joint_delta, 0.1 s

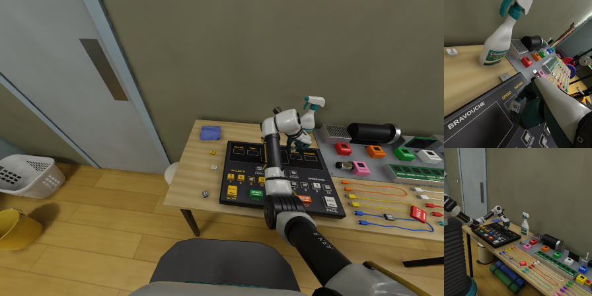R joints 38 -3 73 -38 -96 64, 568 -308 115, 1 0 -100, 31 -95 0, 11, tips 15 28 124, 15 64 125, 7 45 63, -10 42 56, -22 42 51. Torso joints 399. Base. Camera 74 0 650, 67 4 -75, 5 -100 0

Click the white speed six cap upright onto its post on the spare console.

R506501484501506504489t501512497i502490498m500499501r500500501l500500500 B452505476
